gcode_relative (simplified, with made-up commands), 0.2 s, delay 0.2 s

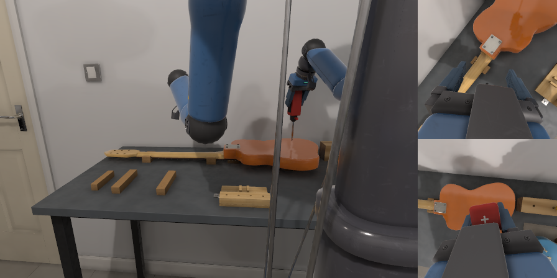R 654 -56 255, 46 13 -88, 26 -96 0, 46. L 561 290 182, 44 -42 -80, -86 -47 -22, 94. Base. Camera -389 195 391, 96 10 -27, 10 -100 -2

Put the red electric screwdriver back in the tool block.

T1 G91 G1 X7.2 Y-46.4 Z-0.4 A0.1 B0.2 C-3.9 S36.3
